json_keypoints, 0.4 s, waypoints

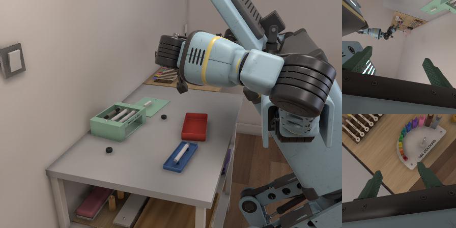R 374 -707 136, 42 -39 -82, -68 -73 0, 76. L 403 176 407, 0 -94 -34, 100 0 0, 110. Base. Camera 255 1130 683, 18 -89 -43, -98 -19 0
{"right": {"points": [323.3, -659.2, 233.7, 406.6, -671.4, 135.6, 341.0, -741.7, 135.8]}, "left": {"points": [403.1, 289.0, 448.1, 468.4, 176.3, 407.3, 338.4, 175.9, 407.6]}, "base": [0.0, 0.0, 0.000]}

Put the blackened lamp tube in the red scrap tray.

{"right": {"points": [327.9, -662.6, 230.2, 410.4, -673.5, 131.2, 345.7, -744.7, 131.9]}, "left": {"points": [407.7, 284.9, 447.6, 472.8, 172.4, 405.9, 342.8, 172.1, 406.7]}, "base": [50.8, -31.9, 0.061]}
